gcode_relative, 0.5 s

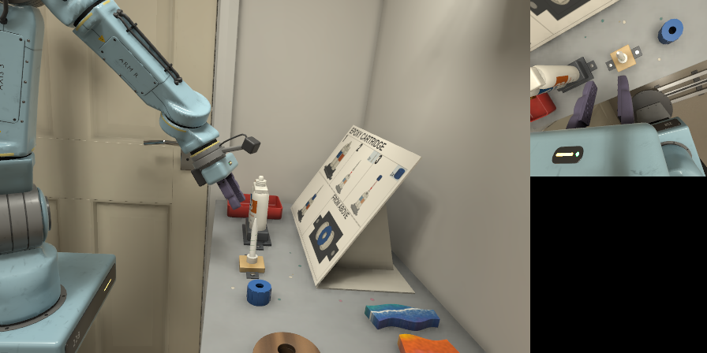R 461 30 982, 54 -13 -83, -25 -97 0, 32. Camera 434 -650 1222, 11 96 -26, 99 -9 9

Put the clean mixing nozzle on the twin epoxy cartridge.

G91 G1 X8.7 Y-17.6 Z-20.9
